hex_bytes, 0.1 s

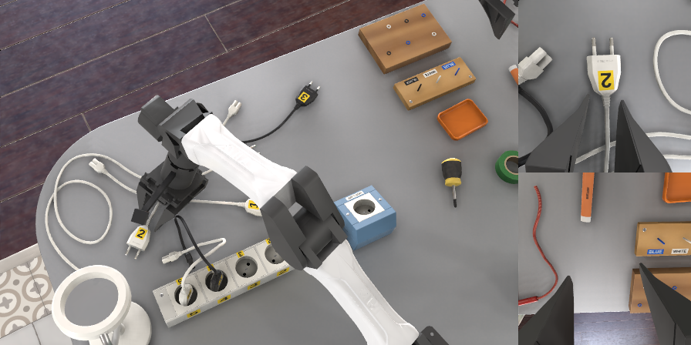R 516 961 754, -3 100 -1, -80 -3 -60, 75. L -165 1065 385, -31 91 -28, -80 -9 59, 34. Camera 1082, 3 91 41, 100 -3 0

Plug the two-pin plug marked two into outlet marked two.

800800800800800800000800800800800800800AB6
